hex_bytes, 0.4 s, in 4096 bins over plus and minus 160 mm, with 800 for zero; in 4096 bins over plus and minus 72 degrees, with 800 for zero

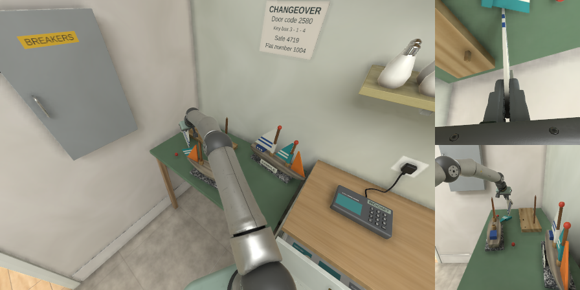R -194 628 867, -31 79 53, -86 0 -51, 4. Head -19 41. Camera 1607, 0 66 75, 100 0 0

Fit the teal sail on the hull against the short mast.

7B381777F7A883778AFFC800800
